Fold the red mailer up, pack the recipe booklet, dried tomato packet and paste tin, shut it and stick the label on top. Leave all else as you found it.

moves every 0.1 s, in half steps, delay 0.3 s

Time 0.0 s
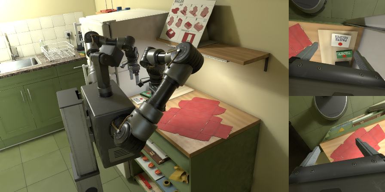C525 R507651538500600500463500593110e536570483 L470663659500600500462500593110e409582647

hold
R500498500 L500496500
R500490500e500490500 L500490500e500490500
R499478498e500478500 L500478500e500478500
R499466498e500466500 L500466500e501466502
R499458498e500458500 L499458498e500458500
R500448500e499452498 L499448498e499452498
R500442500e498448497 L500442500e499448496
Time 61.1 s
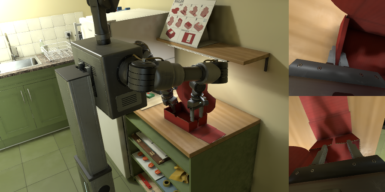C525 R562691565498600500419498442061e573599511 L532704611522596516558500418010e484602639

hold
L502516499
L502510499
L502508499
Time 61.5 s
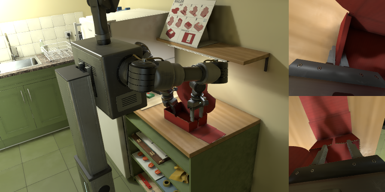C525 R562691565498600499419498442060e573599511 L532705611522596515558500418009e484603639

hold
hold
hold
R512492489500486500512
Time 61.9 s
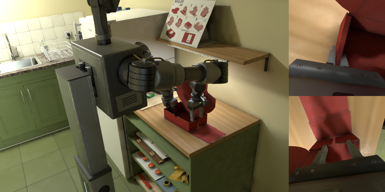C525 R562691565498600499419498442060e573599511 L532705611522596515558500418009e484603639

R522472479500470500496e518464481
R539470466502450499500e528452467
R546484455502434499468e529456458 L500508500
R552500446502426499500 L493508508
R552504449502424499481 L491508514e493496508
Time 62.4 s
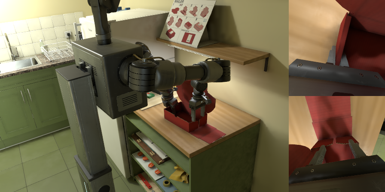C525 R565687561499600499430499429059e576593507 L533705611522596515557500418009e484603639

R552510449502422499500 L487508520
R547518450502422499489 L489508518
R543532448500422500500
R540540447500424500493 L495508506
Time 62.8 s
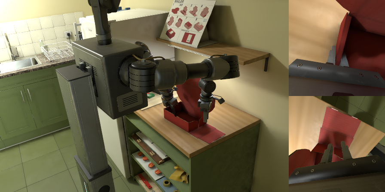C525 R575687551500600500473500404026e581589498 L532705613522596515557500418009e483602640

R539546446500422500500
R538548447500424500493
R534542455500432500500
R525536466500446500500e503518478
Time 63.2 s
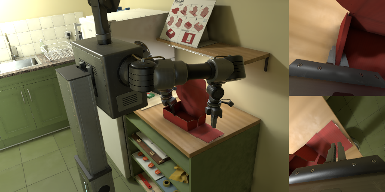C525 R583694541500600500524500403007e584589491 L531705614522596515557499418009e482602641

R510534487500470500500e498526491
R500536503500488500500
R494526509
hold
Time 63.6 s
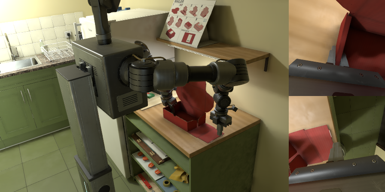C525 R588702534499600500557500418000e585593487 L531705614522596515557500418009e482602641

hold
hold
hold
hold
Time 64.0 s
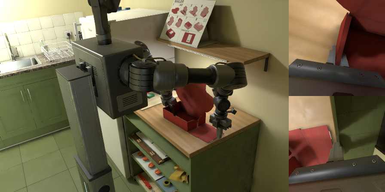C525 R587705534499600500558501418000e584595488 L531705614522596515557499418009e482602641

R500498503
hold
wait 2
R496508498
R492516493499502498500
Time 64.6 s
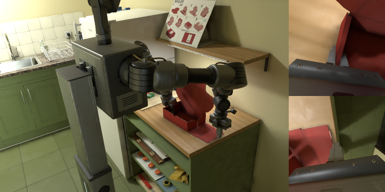C525 R587705535499600500558501418000e584595488 L531705614522597515557500418009e482602641

R491520494
R494518499
R496510505
R497504510
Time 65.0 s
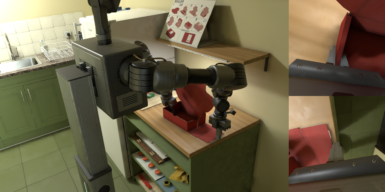C525 R586707534500600500557500418000e583597488 L531705614522597515557500418009e482602641

R494502512
R494502512
R494500509
R496496508
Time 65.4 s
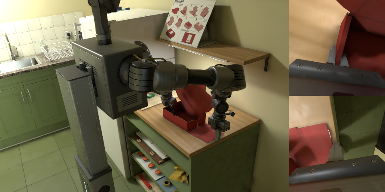C525 R586708535500600500557500418000e583598489 L531705614522597515557500418009e482602641

R496488508
R496478508
R496470511 L498508501
R492466513504500502500
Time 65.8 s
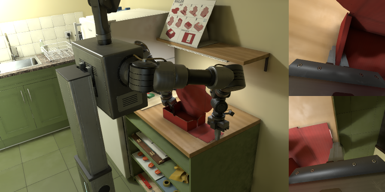C525 R585707535500600499557499418000e583597490 L531705614522597515557500418009e482602641

R491466514509500506500
R489464518514500509500
R486466521517498512500
R484470525518498514500
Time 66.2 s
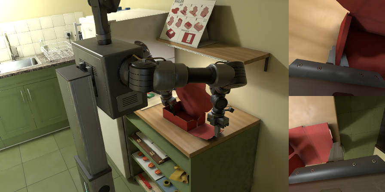C525 R584701536500600501557501418000e584593488 L531705614522597515557500418009e482602641

R482476526518500514500
R482482529518500514500
R483510528
R484536525506498505500
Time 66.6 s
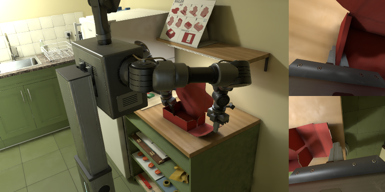C525 R582695539492599512556514419000e586591481 L531705615521597515557500418009e482602641

R488538517
hold
hold
hold
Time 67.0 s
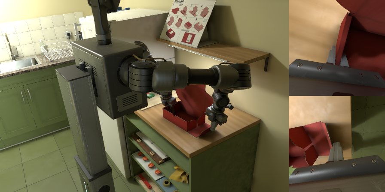C525 R579699543488598517556521420000e585595482 L531705615521597515557500418009e482602641

R493482510504500495500
R489460518508500491512
R482446526513500488500
R480450530517500490529
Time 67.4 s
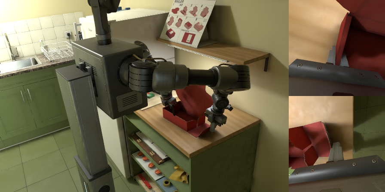C525 R579698544489598518556521420000e585595481 L531705615521597515557500418009e482602641

R476460535522498489500e506482481
R474470545527496490526
R474482545526496491500
R474494545524496495517
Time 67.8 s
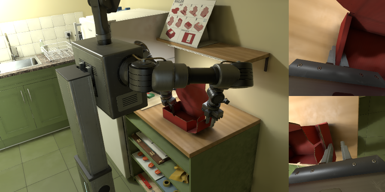C525 R576689549497596528558525422029e587590478 L531705615521597515557500418009e482602641

R474508545518496501500
R474518542515496506500
R478520537510496507500
R480518530509496506482
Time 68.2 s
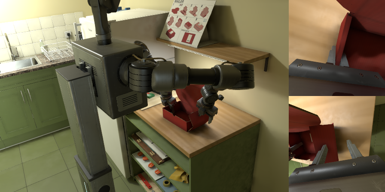C525 R571687558500590543561534428060e587593476 L531705615522597515557500418009e482602641

R478510531
R474504532501498502474
R470504533
R470510527493502498489
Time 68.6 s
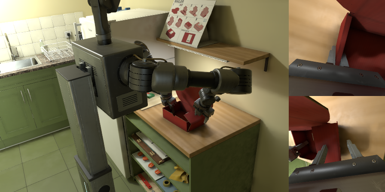C525 R567689564496587548561541432055e585598478 L531705615522597515557500418009e482602641

R479520518486506491500
R492528509474508482500
R498536501466510478500
R501538502465510476500e458490611
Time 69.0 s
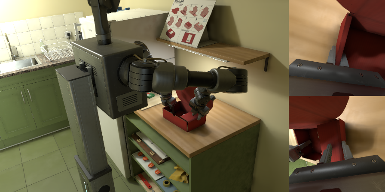C525 R561690569498589546561537430031e583599486 L531705615522597515557500418009e482602641

R503540500465510476500e448498611
R503542500466510475503
R501542502477508482500
R503538500488504491489
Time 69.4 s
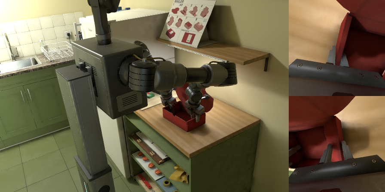C525 R561696570513596526559513421030e576597506 L531705615522597515557500418009e482601641

R508524494
R512510489500500500466
R509500488
R510498487
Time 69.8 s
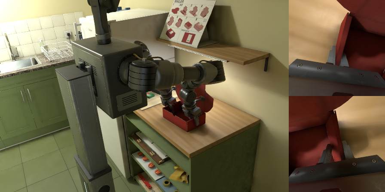C525 R561703570521596515557500418027e570601514 L531705615522597515557500418009e482601641

R508496491
R507494492
hold
hold
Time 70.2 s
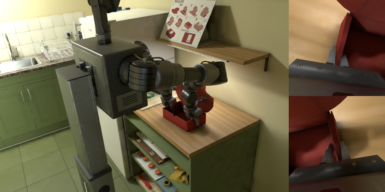C525 R562702568520597516557502418017e572600512 L531705614522597514557499418009e482602641

hold
hold
R500506503500498500496
R500514503
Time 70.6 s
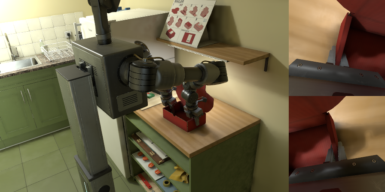C525 R563702567521597515557500418009e572600512 L531705614522597514557500418009e482602641

R500520503
R500528503
R500534503
R500536500
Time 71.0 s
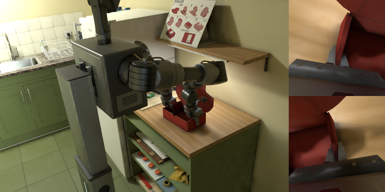C525 R563702568522597515557500418009e572600513 L531705614522597515557500418009e482602641

R498536501
R500532500
hold
hold
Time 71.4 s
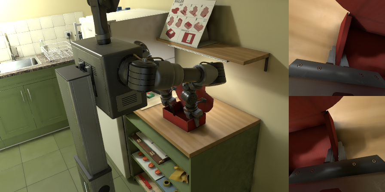C525 R563704568522596515557500418010e571602513 L531705614522597515557500418009e482602641

R500514500
R500508500
hold
hold
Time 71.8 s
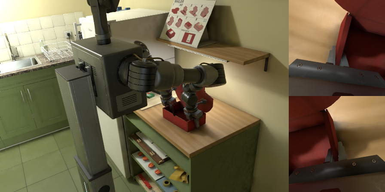C525 R563705568522596515557500418009e571603513 L531705614522597515557500418009e482602641

R498508501498500501517 L500508503500500500517
hold
hold
hold
hold
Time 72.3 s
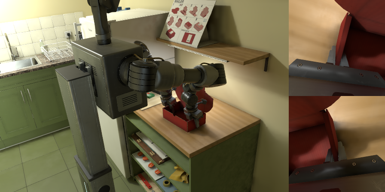C525 R563705568522596515557500418009e571603513 L531705614522597515557500418011e482602641

hold
R499492498 L500492500
R500458500 L502458499
R501418502 L504420499498500501500
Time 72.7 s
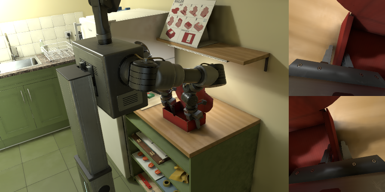C525 R563706568522597515557500418026e571603513 L531706615522597515557500418026e482602641

R501394502498500504500 L503396498498502504500
R499404498495500506474e518426497 L499404498496502508474
R499438498495500506500 L499436496496500508500
R498474501496500505500 L500472497
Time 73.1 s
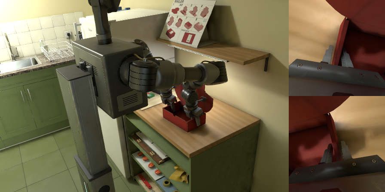C525 R563696568521597515557500418026e573595512 L531697614521597514557499418026e482594643

R500502503 L502500499498500504500
R501512502 L503512500
R500520500 L500520500
R499522498 L499524498
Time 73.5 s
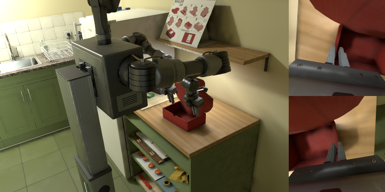C525 R562686568518598513557500418000e574589512 L531686614518598512557500418000e482588644

R499524498 L499524498
R500520500 L500520500
R500520500 L498522501
hold
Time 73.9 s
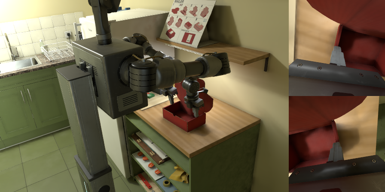C525 R562689568517598512557500418000e574591513 L531689614517598512556500417000e483590643

R502520499
hold
hold
hold
